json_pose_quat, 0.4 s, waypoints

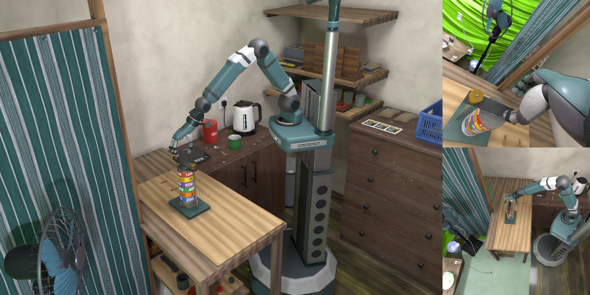R 622 178 316, 5 3 -100, 96 26 5, 43, tips 15 18 124, 24 76 125, 6 76 126. Base. Camera 659 1692 1116, -13 -88 -46, -98 17 -5
{"arm": {"position": [0.622, 0.178, 0.316], "rotation": [0.011, 0.607, 0.794, 0.024], "gripper": 0.043, "thumb": [0.015, 0.018, 0.124], "index": [0.024, 0.076, 0.125], "middle": [0.006, 0.076, 0.126]}, "base": [0.000, 0.000, 0.000]}

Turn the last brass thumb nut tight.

{"arm": {"position": [0.650, 0.128, 0.292], "rotation": [0.111, 0.495, 0.860, -0.061], "thumb": [0.015, 0.017, 0.124]}}
